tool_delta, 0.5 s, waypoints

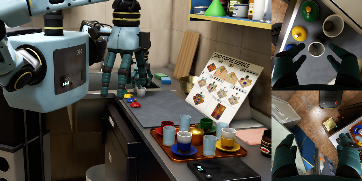R -19 191 732, 0 100 0, 37 0 93, 112, tips 19 -66 131, 19 66 131, -19 66 131, -19 -66 131. L 44 447 1741, 0 100 0, 68 0 73, 59, tips 19 38 131, 19 -37 131, -19 -38 131, -19 38 131. Base. Camera 526, 1 27 96, 100 -3 0

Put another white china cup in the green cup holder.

R500500500t500500500i500500500m500500500r500500500 L499499512500500500490t500495500i500505500m500505500r500495500 B500500500
